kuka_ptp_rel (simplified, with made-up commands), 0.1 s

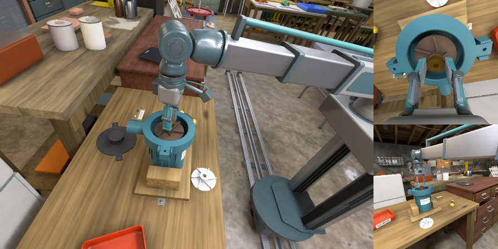R joints -12 97 160 160 0 -97 25, 806 162 239, 0 0 -100, 22 97 0, 36. Torso joints 674. Base. Camera 777 561 607, -4 -73 -69, -99 -5 11

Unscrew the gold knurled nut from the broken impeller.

PTP_REL {A1 0.03, A2 0.00, A3 0.4, A4 0.3, A5 0.14, A6 -0.17, A7 12.65}
